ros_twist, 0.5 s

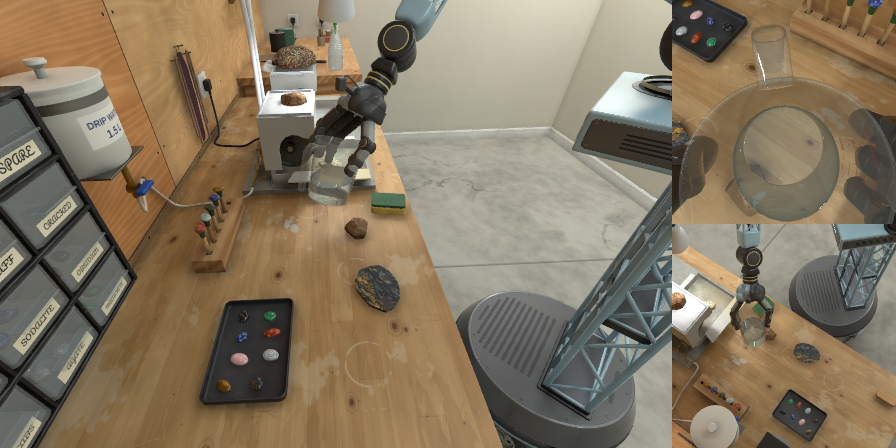R 587 470 175, 10 64 -76, 97 -24 -8, 106, tips 0 -63 176, 30 57 178, 0 66 178, -30 62 178. Camera 111 973 530, 54 -56 -63, -73 -68 -2

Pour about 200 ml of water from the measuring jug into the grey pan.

twist: {linear: {x: 0.040, y: -0.113, z: 0.003}, angular: {x: 0.34, y: 0.02, z: 0.40}}
gripper: {position: 0.091}
thumb: {thumb_x: 0.000, thumb_y: 0.000, thumb_z: 0.000}
index: {index_x: 0.000, index_y: 0.000, index_z: 0.000}
middle: {middle_x: 0.000, middle_y: 0.000, middle_z: 0.000}
ring: {ring_x: 0.000, ring_y: 0.000, ring_z: 0.000}
